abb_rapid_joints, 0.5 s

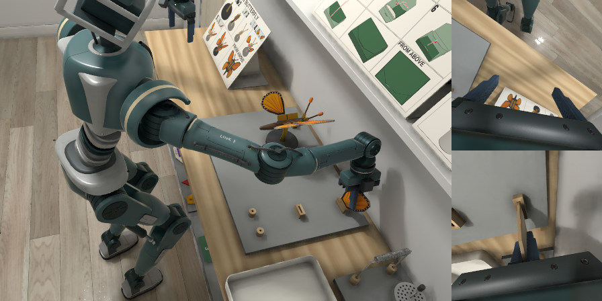R joints 79 60 -79 48 -114 90 -82, 486 -636 84, -11 -31 -95, 94 -34 0, 3. L joints 123 48 -99 113 -63 96 -115, 380 182 280, 0 0 -100, 0 100 0, 110. Torso joints 352. Base. Camera -310 -868 1003, 47 50 -73, 79 -61 10
T_ROB_R: MoveAbsJ [78.8,59.8,-79.1,47.6,-113.8,89.5,-81.9], vmax, fine, tool0;
T_ROB_R: g_MoveTo 3.4;
T_ROB_L: MoveAbsJ [123.2,47.6,-98.7,113.2,-63.5,96.0,-114.6], vmax, fine, tool0;
T_ROB_L: g_MoveTo 110.0;
Set_torso [352.2];
Set_base [0.0,0.0,0.0];

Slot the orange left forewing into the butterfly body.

T_ROB_R: MoveAbsJ [81.1,60.3,-78.8,48.3,-114.4,92.0,-82.4], vmax, fine, tool0;
T_ROB_R: g_MoveTo 0.2;
